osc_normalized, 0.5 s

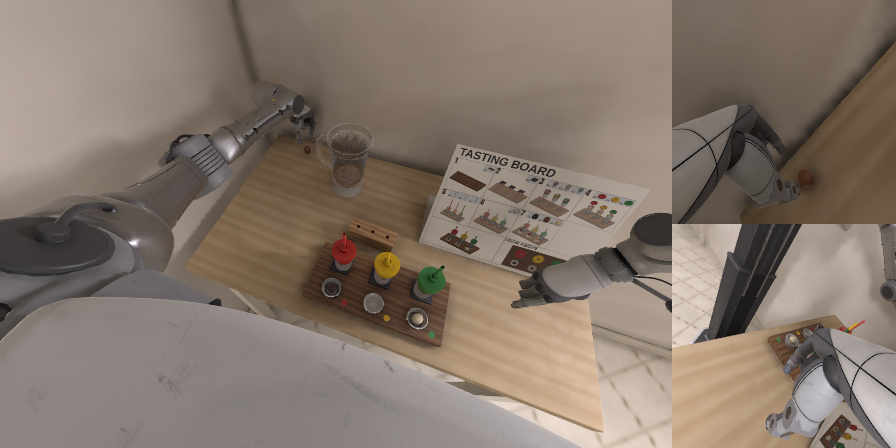R 425 -330 134, 0 0 -100, -50 87 0, 40, tips 12 12 134, 16 90 136, 7 47 80, -11 44 71. L 805 400 74, 0 0 -100, -96 28 0, 25, tips 14 -22 134, 16 -80 136, 7 -47 80, -11 -44 72. Base. Head 21 58. Camera 121 24 726, 49 19 -85, 35 -94 0

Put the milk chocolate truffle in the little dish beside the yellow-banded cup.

[0.000, 0.000, 0.000, 0.000, 0.000, 0.000, 0.22, 0.000, 0.000, 0.000, 0.000, 0.000, 0.000, 0.000, 0.000, 0.000, 0.000, 0.000, 0.000, -0.012, 0.012, -0.144, 0.000, 0.000, 0.000, 0.52, 0.000, 0.000, 0.000, 0.000, 0.000, 0.000, 0.000, 0.000, 0.000, 0.000, 0.000, 0.000, 0.000, 0.000, 0.000, 0.000, 0.000]
